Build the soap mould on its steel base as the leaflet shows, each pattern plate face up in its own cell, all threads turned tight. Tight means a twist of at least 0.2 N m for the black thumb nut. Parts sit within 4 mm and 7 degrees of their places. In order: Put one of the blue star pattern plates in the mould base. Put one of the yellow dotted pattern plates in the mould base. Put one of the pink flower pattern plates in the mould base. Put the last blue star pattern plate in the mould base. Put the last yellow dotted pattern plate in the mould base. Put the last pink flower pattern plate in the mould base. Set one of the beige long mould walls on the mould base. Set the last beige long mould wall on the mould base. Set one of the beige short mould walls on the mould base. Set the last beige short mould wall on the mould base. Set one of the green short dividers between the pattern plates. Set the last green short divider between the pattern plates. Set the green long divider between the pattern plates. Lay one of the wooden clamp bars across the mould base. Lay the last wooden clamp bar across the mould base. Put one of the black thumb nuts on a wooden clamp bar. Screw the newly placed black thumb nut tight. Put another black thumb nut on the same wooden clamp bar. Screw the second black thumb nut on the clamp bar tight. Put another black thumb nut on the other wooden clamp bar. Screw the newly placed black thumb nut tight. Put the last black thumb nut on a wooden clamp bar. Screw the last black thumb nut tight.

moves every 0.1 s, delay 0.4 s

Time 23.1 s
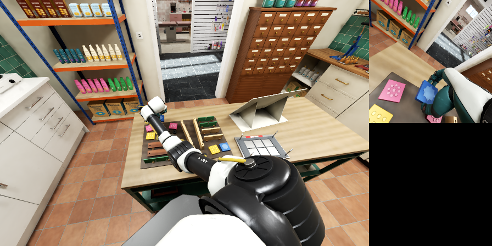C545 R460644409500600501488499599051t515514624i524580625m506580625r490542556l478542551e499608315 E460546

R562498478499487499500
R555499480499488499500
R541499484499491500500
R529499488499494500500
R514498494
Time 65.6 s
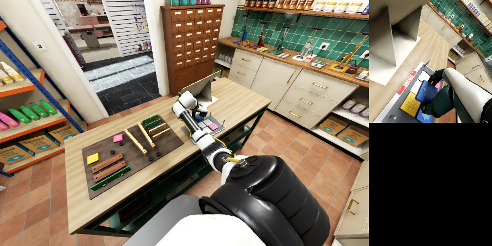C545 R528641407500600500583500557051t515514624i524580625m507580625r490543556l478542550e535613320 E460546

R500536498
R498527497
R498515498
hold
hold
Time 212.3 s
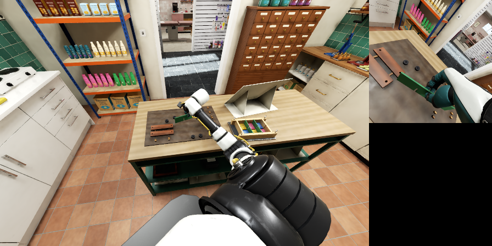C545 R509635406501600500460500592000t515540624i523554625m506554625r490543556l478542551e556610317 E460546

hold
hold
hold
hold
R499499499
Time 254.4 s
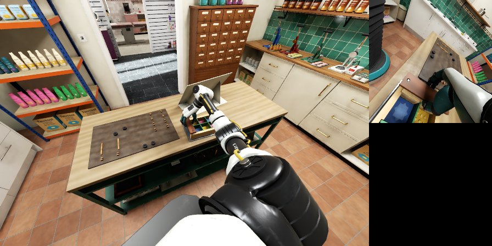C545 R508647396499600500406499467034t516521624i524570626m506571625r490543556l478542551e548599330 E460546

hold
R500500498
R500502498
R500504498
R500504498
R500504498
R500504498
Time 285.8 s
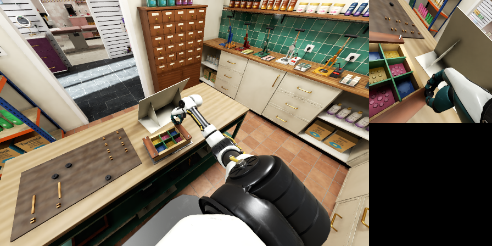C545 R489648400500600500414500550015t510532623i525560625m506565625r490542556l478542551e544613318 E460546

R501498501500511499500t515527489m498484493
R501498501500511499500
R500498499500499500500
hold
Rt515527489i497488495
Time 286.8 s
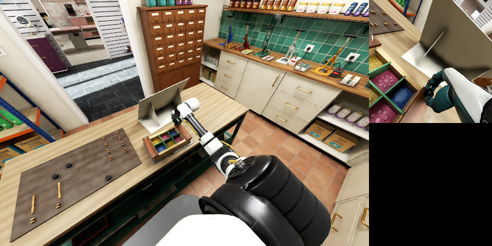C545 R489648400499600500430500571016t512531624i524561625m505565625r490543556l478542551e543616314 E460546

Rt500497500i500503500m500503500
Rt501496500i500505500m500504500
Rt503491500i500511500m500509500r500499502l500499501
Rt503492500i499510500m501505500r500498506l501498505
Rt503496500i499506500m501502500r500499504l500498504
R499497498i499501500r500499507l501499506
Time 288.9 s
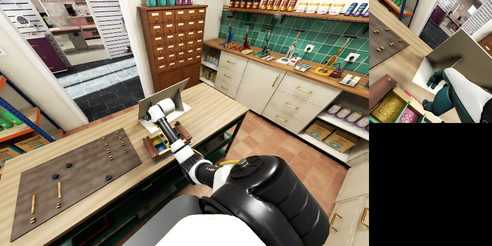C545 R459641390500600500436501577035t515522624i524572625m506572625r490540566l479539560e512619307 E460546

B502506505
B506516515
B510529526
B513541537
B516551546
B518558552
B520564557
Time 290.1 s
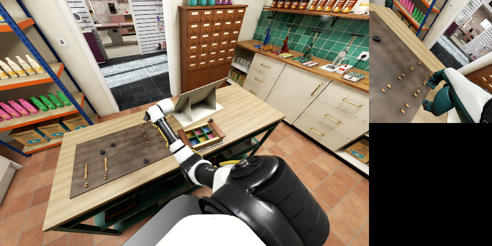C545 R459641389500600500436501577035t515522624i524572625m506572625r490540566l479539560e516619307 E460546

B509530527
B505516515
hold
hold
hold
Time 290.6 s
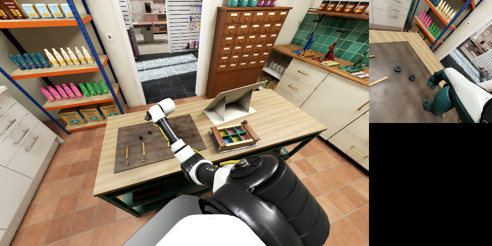C545 R461641390501600500436501577035t515522624i524572625m506572625r490540566l479539560e516619307 E460546

hold
hold
hold
hold
hold
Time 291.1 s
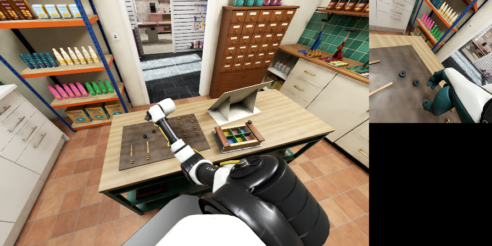C545 R459642390500600499436501577035t515522624i524572625m506572625r490540566l479539560e511619306 E460546

hold
R491498502500498500500
R481498505500496500500
R472497508500495500500
R472498508501495500500
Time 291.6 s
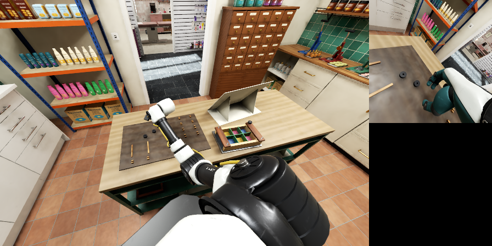C545 R460641390500600500436501577035t515522624i524572625m506572625r490540566l479539560e512619307 E460546

R477497507501496501500
R485498504501497501500
R493498502
R497498499500499500500
hold
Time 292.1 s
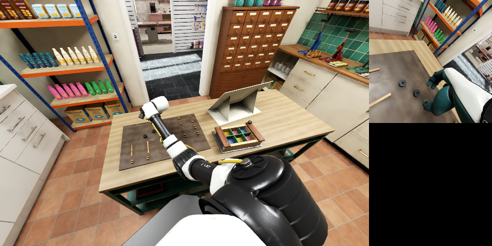C545 R449641393500600500431501572035t515522624i524572625m506572625r490540566l479539560e504614310 E460546

hold
hold
R500509499
R501519500
R502529500
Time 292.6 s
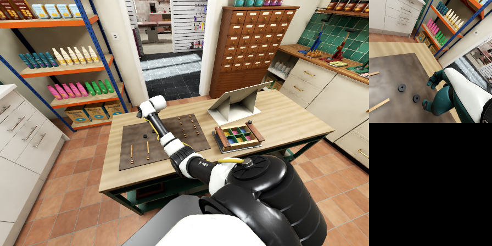C545 R446641394500600500429500570035t515522624i524572625m506572625r490540566l479539560e501612311 E460546

R502530501
R501527500
R500518500501501500500
R500507499
hold
R500498498
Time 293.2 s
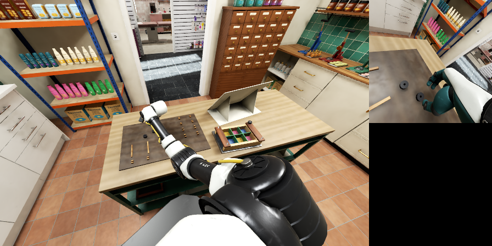C545 R447651395500600499429500570035t515522624i524572625m506572625r490540566l479539560e502613310 E460546

hold
hold
hold
R500507499
R500515499
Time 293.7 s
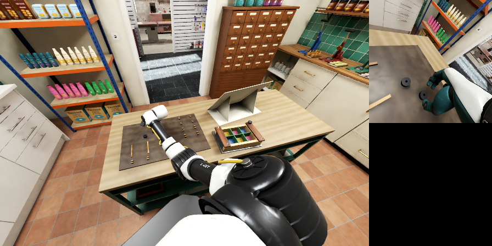C545 R447657395500600500430500571035t515522624i524572625m506572625r490540566l479539560e503614309 E460546

R500518499
R500514499
R500508498
hold
hold
R500498499t500505500i500495500m500495500
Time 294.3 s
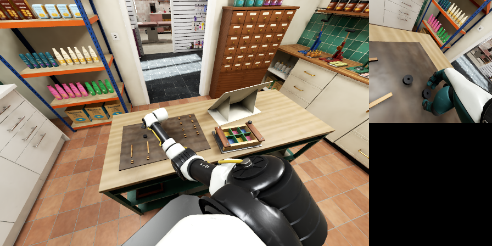C545 R447662395500600500430500571035t515522624i524572625m506572625r490540566l479539560e503614309 E460546

Rt500510500i500490500
Rm500495500
Rt500503500i500496500m500495500
Rt500498500m500498500
Rt501504499i499498499m500498499l500500499
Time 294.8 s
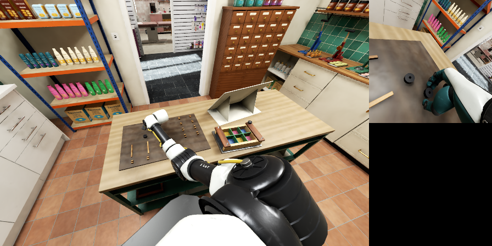C545 R447664395500600500430500571030t515524624i524570625m506569625r490540566l479539560e503614309 E460546

Rt501511497i499495498m500497498r500500497l501500497
Rt501508498i499497499m500499499
Rt501508498i500497499m500498499r500500497l501501497
Ri500496499m500497499r500500497l501500498
Rm500496499l500500498
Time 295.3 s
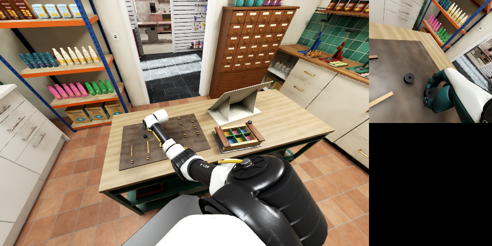C545 R447664395500600500430500571021t515529624i523564625m506565625r490540566l478539559e503614309 E460546

Ri499495499r500500497l500500498
Rl500500498
Rt500508498r500501497l500501498
hold
hold
R500488499r500501498l500501498
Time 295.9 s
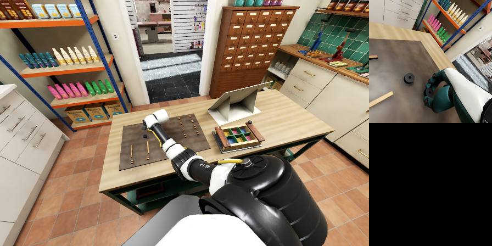C545 R447664395500600500430500571019t515530624i524563625m506565625r490540560l479540555e503614309 E460546

R500476499
R500460499
R502452499500499500500r499501499
R513450501500498500500
R527457503500496500500t501510497i499494498m500495498
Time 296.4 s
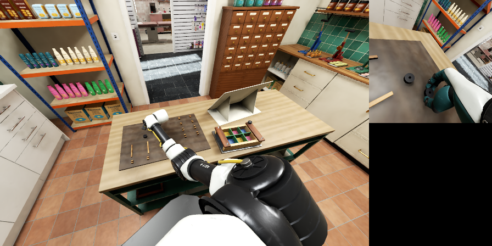C545 R447663395500600500430500571019t515530624i524563625m506565625r490541557l478541552e503614309 E460546

R547474507500495499500t501512497m500494498r500501500
R561489509499493499500
R569498510499492500500t501512497
R570498510499491500500
R569498509500492500500
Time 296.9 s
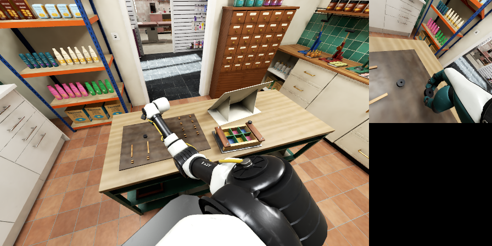C545 R452643396500600501428499569019t515530624i524563625m506565625r490542556l478541551e507613312 E460546

R567498509500492500500
R567498509500492500500t501511497i499494499m500495498
R567497510500492500500t501509497i499495499
R562498509500493500500t501508498i499496499m500496499
R555498508500494501500
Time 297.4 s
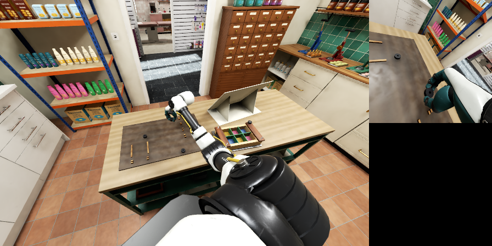C545 R483641401501600500419500559018t515530624i524563625m506565625r490543556l478541551e537613319 E460546

R541498505499495501500
R529498503499497500500
R514498501
hold
hold
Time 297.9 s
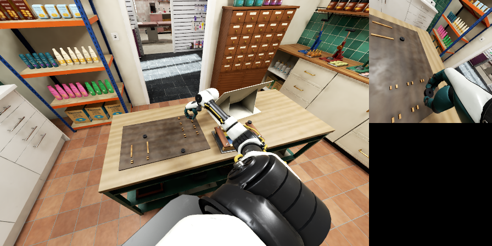C545 R516640407500600500412500548019t515530624i523563625m506565625r490543556l478541551e569596323 E460546

hold
hold
hold
B496498494
B490493484
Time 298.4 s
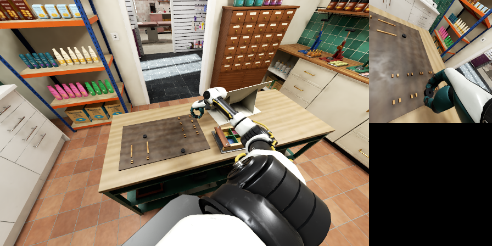C545 R522640407500600500411500546019t515530624i523563625m506565625r490543556l478541551e571594323 E460546

B482488472
B475484462
B469480453
B465478447
B463477444
B462477442
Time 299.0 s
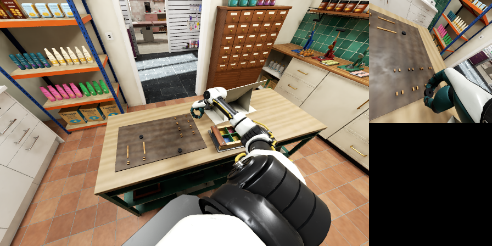C545 R523640407501600499411501546019t515530624i523563625m506565625r490543556l478541551e573594323 E460546

B464477444
B467479449
B472483458
B478486467
B486490477
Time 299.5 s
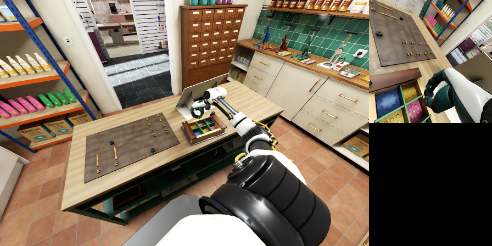C545 R522640407500600499411500546019t515530624i523563625m506565625r490543556l478541551e571594323 E460546

B494495489
hold
hold
hold
hold
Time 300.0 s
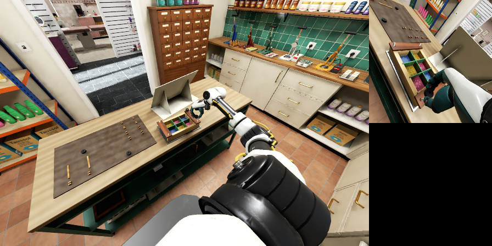C545 R521640408500600500411500546019t515530624i523563625m506565625r490543556l478541551e569594324 E460546

hold
R501502497
R501506496
R500506496501500500500
hold
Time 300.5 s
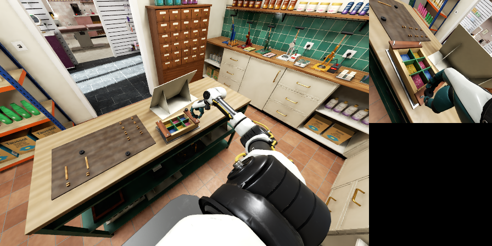C545 R522640407500600499411501546019t515530624i523563625m506565625r490543556l478541551e572594323 E460546

hold
hold
hold
R500499499
R500500499
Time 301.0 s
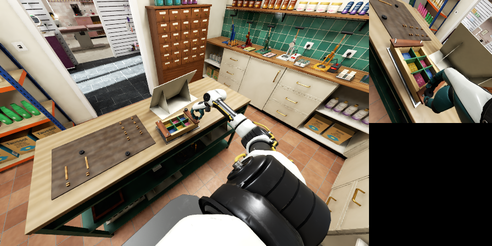C545 R522643407500600500411500546019t515530624i523563625m506565625r490543556l478541551e572595322 E460546

R500501498
R500502498
R500503498
R500504499
R500504499
R499504499
R499504498
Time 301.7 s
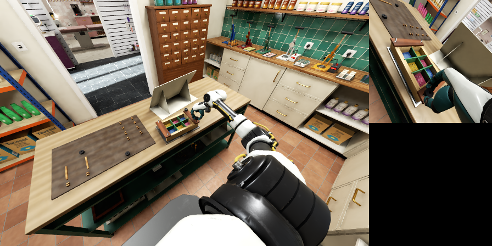C545 R523644407500600500411500546019t515530624i523563625m506565625r490543556l478541551e572595322 E460546

R499504498
R500503498
hold
hold
Rt501509498i500495499m499495498
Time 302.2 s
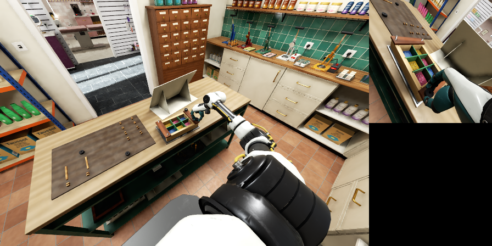C545 R522646407500600500411500546019t515530624i523563625m506565625r490543556l478541551e571597322 E460546

Rt501508498i500496499
Rt501506498i500497499m500496498
Rt500502500i500499500m501499500
Rt500499500i499501500m501501500
Rt500497500i499504500m500503500
Rt500495500i500505500m500505500
Rt501494500i500507500m500506500r500498503l500499504
Rm500503500r500497504l500499503
Rr500498507l501498505
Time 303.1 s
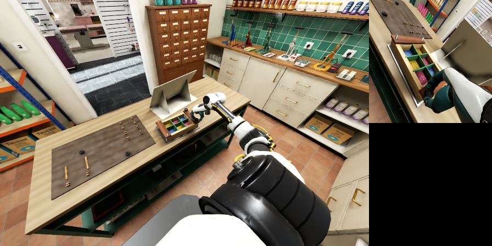C545 R522647406500600500411500546021t514529624i523564625m506567625r490543556l478541551e570597321 E460546

R500498497l500500503
R503498486r500499503l500500503
R506498477499500500500r500500502l500500502
R507498489r500500502
R508499510l501500501
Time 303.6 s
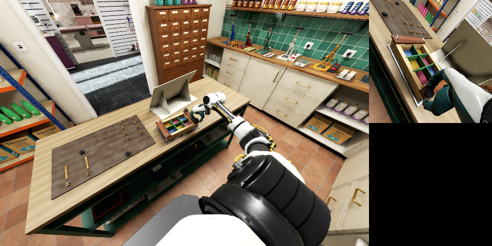C545 R523647406500600500411500546034t515523624i523572625m506572625r490540562l478540555e570597321 E460546

R514499525m500491498r500500502l501500501
R518499528m499490497r500500501
R497500523i499496500m499491498l500499501
R472499514i499491499m500499500
R468498497m500502501
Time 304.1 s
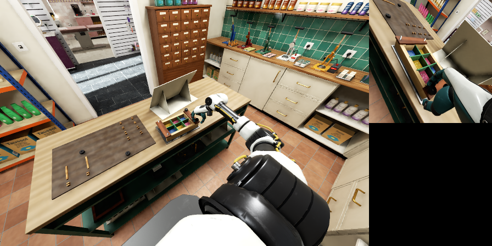C545 R525647405500600499411500546038t515523624i523573625m507578627r490540565l478540558e575595321 E460546

R484496482i500499500m500503501
R488497476501500500500i500501500
R482498476t505501500
R499498476t507505500
R522498478t506508500
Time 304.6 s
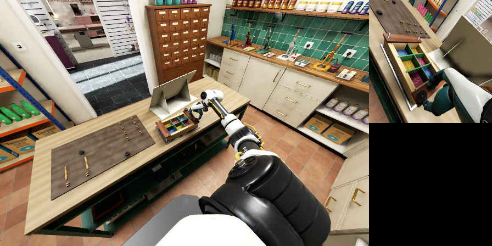C545 R520648411500600499411501546033t512522624i523570625m506570625r490540566l478539559e561599325 E460546

R530498495t501502500
R519499515t499500500
R517499527
R518500529m499493498
R497499523m499493498
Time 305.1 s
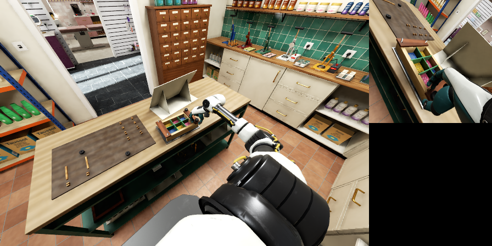C545 R523647401500600500411500546033t517523624i523571625m506572625r490540566l478539559e575596319 E460546

R471499514i499492499m500499499
R469497496i500497500m500501500
R485497481
R488498476i500501500m500501501
R482498477
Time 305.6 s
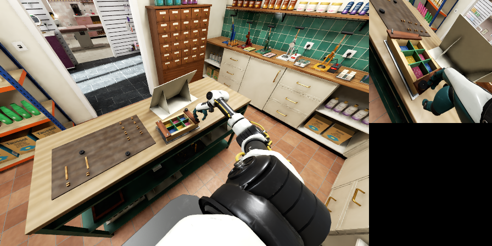C545 R526648412499600499411500546034t515522624i524572625m506570625r490540566l478539559e567596324 E460546

R498498476t506504500
R523498478t505508500
R530498494t501502500
R519498515
R517499527t499499500
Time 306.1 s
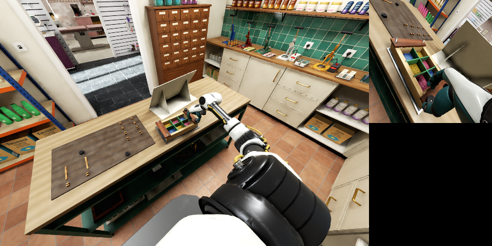C545 R516648405500600500411500546038t514519624i524572625m506572625r490540566l478539559e566600322 E460546

R518500529m499492498
R497499523i499496500m499493498
R471499514t499500500i498491500m500498500
R469497496i499496500m500501500
R485497481i500499500
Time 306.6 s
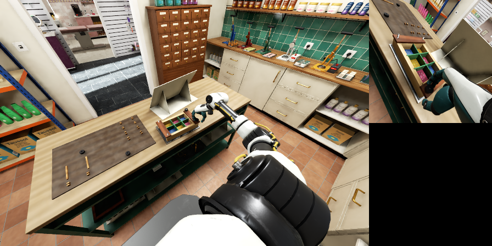C545 R527647408499600500411499546038t516522624i525578626m506574626r490540566l478539559e573595322 E460546

R489497476i500501500m500501500
R482498477t506502500
R499498476t507505500
R522498477t506507499
R530498494t501502500
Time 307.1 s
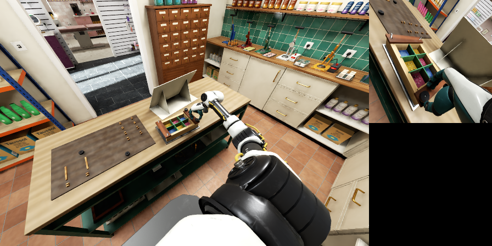C545 R520648409500600500411500546036t510520624i523570626m506571625r490540566l478539559e564599323 E460546

R519498515t499500500
R517499528
R518500529m499492499
R497500523i499496499m499493499
R471499514i499492499m500499500
